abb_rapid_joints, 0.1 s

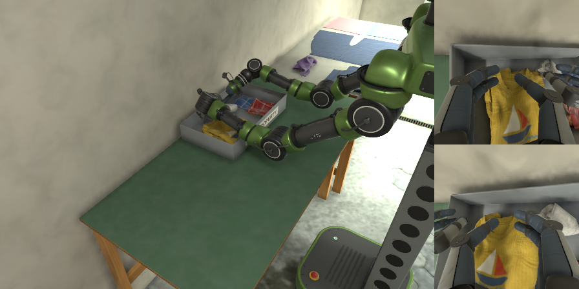R joints -5 44 60 57 -73 72, 829 -39 135, 59 28 -76, 17 -96 -22, 25, tips 0 -22 145, 12 21 147, -12 20 147. L joints -2 43 62 57 -76 72, 828 72 137, 59 -27 -76, -16 -96 22, 26, tips 0 22 145, 12 -21 147, -12 -21 147. Torso joints 548. Base. Camera -54 1087 1004, 49 -61 -62, -80 -60 -4
T_ROB_R: MoveAbsJ [-4.7,43.9,60.1,56.7,-73.2,72.3], vmax, fine, tool0;
T_ROB_R: g_MoveTo 25.0;
T_ROB_R: Set_thumb [0.0,-21.7,145.1];
T_ROB_R: Set_index [11.5,20.7,146.8];
T_ROB_R: Set_middle [-11.5,20.2,146.5];
T_ROB_L: MoveAbsJ [-1.8,43.2,61.7,57.4,-75.8,71.8], vmax, fine, tool0;
T_ROB_L: g_MoveTo 25.6;
T_ROB_L: Set_thumb [0.0,22.0,145.4];
T_ROB_L: Set_index [11.5,-20.7,146.5];
T_ROB_L: Set_middle [-11.5,-20.8,146.7];
Set_torso [548.4];
Set_base [0.0,0.0,0.0];

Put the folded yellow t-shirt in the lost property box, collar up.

T_ROB_R: MoveAbsJ [-4.7,44.4,58.2,57.8,-72.4,70.6], vmax, fine, tool0;
T_ROB_R: g_MoveTo 26.2;
T_ROB_R: Set_thumb [0.0,-22.4,145.2];
T_ROB_R: Set_index [11.5,21.5,146.7];
T_ROB_R: Set_middle [-11.5,20.8,146.9];
T_ROB_L: MoveAbsJ [-1.5,43.7,59.8,59.0,-75.4,69.6], vmax, fine, tool0;
T_ROB_L: g_MoveTo 26.1;
T_ROB_L: Set_thumb [0.0,22.3,145.4];
T_ROB_L: Set_index [11.5,-21.4,146.9];
T_ROB_L: Set_middle [-11.5,-20.6,146.9];
